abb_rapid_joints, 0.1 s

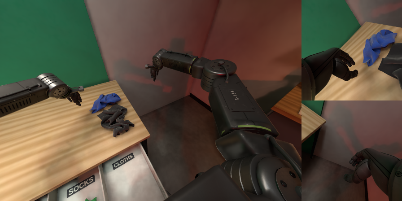R joints 101 40 -107 60 80 -55 39, 707 -326 312, 0 0 -100, 98 -21 0, 35, tips 12 16 104, 17 63 105, 3 63 106, -10 64 102, -23 66 92. L joints 104 32 -110 81 72 -58 60, 662 152 297, 0 0 -100, -100 -4 0, 18, tips 13 -27 103, 18 -55 104, 3 -59 105, -11 -60 102, -23 -62 92. Torso joints 634. Base. Head -25 42. Camera 131 -36 680, 67 -31 -67, -42 -91 0
T_ROB_R: MoveAbsJ [101.1,39.7,-106.6,60.3,79.9,-55.2,38.5], vmax, fine, tool0;
T_ROB_R: g_MoveTo 35.1;
T_ROB_R: Set_thumb [12.4,15.5,104.3];
T_ROB_R: Set_index [17.4,63.2,105.0];
T_ROB_R: Set_middle [3.3,63.3,105.5];
T_ROB_R: Set_ring [-10.2,63.6,101.8];
T_ROB_R: Set_little [-23.5,65.9,91.5];
T_ROB_L: MoveAbsJ [103.7,31.8,-109.6,80.9,71.6,-57.5,60.2], vmax, fine, tool0;
T_ROB_L: g_MoveTo 17.7;
T_ROB_L: Set_thumb [13.3,-26.6,103.2];
T_ROB_L: Set_index [17.6,-55.0,104.5];
T_ROB_L: Set_middle [3.3,-58.7,105.0];
T_ROB_L: Set_ring [-10.6,-60.1,102.3];
T_ROB_L: Set_little [-23.0,-62.1,91.8];
Set_torso [633.8];
Set_base [0.0,0.0,0.0];
Set_head [-25.0,42.1];

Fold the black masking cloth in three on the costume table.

T_ROB_R: g_MoveTo 35.2;
T_ROB_R: Set_thumb [13.0,15.1,103.9];
T_ROB_R: Set_index [17.4,63.4,105.1];
T_ROB_R: Set_ring [-10.2,63.4,101.7];
T_ROB_R: Set_little [-23.4,65.8,91.5];
T_ROB_L: MoveAbsJ [102.7,27.4,-110.7,81.4,67.2,-62.9,74.5], vmax, fine, tool0;
T_ROB_L: g_MoveTo 27.0;
T_ROB_L: Set_thumb [12.8,-19.3,104.0];
T_ROB_L: Set_index [17.9,-59.4,105.2];
T_ROB_L: Set_middle [3.3,-59.6,105.2];
T_ROB_L: Set_ring [-10.6,-59.9,102.3];
T_ROB_L: Set_little [-23.0,-61.7,91.8];
Set_base [-0.2,0.1,0.0];
Set_head [-24.8,42.1];
